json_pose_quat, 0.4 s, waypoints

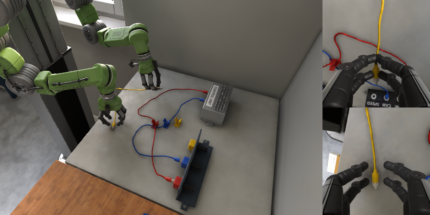R 322 -112 25, 1 -1 -100, 93 37 0, 28, tips 18 -22 147, 18 22 146, -18 22 147, -18 -22 146. L 418 104 80, 28 -8 -96, -2 100 -9, 0, tips 19 4 146, 18 -5 146, -18 -11 145, -18 11 145. Base. Camera 744 -602 773, -25 63 -73, 92 39 1
{"right": {"position": [0.322, -0.112, 0.025], "rotation": [0.004, 0.559, 0.829, -0.001], "gripper": 0.028, "thumb": [0.018, -0.022, 0.147], "index": [0.018, 0.022, 0.146], "middle": [-0.018, 0.022, 0.147], "ring": [-0.018, -0.022, 0.146]}, "left": {"position": [0.418, 0.104, 0.080], "rotation": [0.142, -0.015, 0.989, -0.041], "gripper": 0.000, "thumb": [0.019, 0.004, 0.146], "index": [0.018, -0.005, 0.146], "middle": [-0.018, -0.011, 0.145], "ring": [-0.018, 0.011, 0.145]}, "base": [0.000, 0.000, 0.000]}

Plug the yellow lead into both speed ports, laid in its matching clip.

{"right": {"position": [0.322, -0.112, 0.012], "rotation": [0.002, 0.559, 0.829, 0.000], "index": [0.018, 0.022, 0.147], "middle": [-0.018, 0.022, 0.146]}, "left": {"position": [0.417, 0.104, 0.081], "rotation": [0.142, -0.009, 0.989, -0.044], "thumb": [0.018, -0.033, 0.117], "index": [0.018, 0.044, 0.100], "middle": [-0.018, 0.036, 0.106], "ring": [-0.018, -0.037, 0.105]}}
